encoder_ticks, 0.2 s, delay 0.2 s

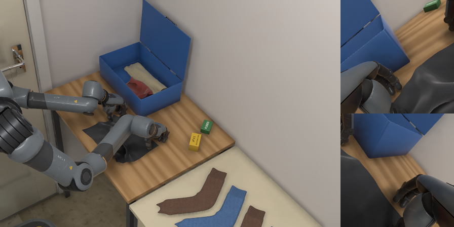R joints 26 14 -34 71 20 -48 9, 640 -82 817, 1 -1 -100, 90 45 1, 44, tips 16 17 123, 26 77 125, 6 77 124, -15 78 121. L joints 11 12 -33 84 -12 -62 52, 577 124 817, 0 -1 -100, -98 -17 0, 38, tips 17 -19 124, 26 -74 124, 6 -74 125, -15 -74 121. Torso joints 761. Base. Camera -67 -1134 2242, 42 57 -70, 84 -54 7
2347,2210,1657,2852,2278,1506,2153,44,16,17,123,26,77,125,6,77,124,-15,78,121,2176,2184,1670,3008,1911,1348,2643,38,17,-19,124,26,-74,124,6,-74,125,-15,-74,121,761,0,0,2048

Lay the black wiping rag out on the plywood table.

2341,2211,1657,2857,2276,1506,2154,33,17,23,123,26,72,125,6,72,124,-15,73,121,2171,2185,1669,3012,1909,1348,2644,29,17,-25,123,26,-70,124,6,-70,125,-14,-68,121,761,0,0,2048
